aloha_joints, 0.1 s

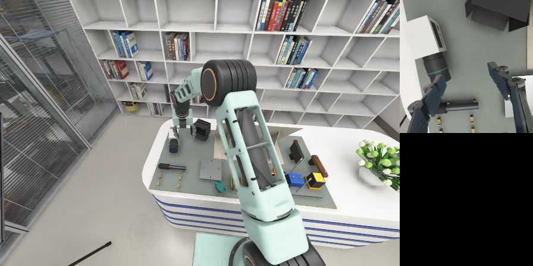R joints -23 49 10 80 -15 45 30, 579 290 161, 13 2 -99, 16 -99 0, 79. Torso joints 384. Base. Camera 1 144 787, 69 7 -72, 11 -99 0
[-0.395, 0.863, 0.176, 1.402, -0.257, 0.778, 0.517, 0.57, 0.384, 0.000, 0.000, 0.000]

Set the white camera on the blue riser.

[-0.453, 0.972, 0.172, 1.198, -0.258, 0.849, 0.532, 0.60, 0.384, 0.000, 0.000, 0.000]
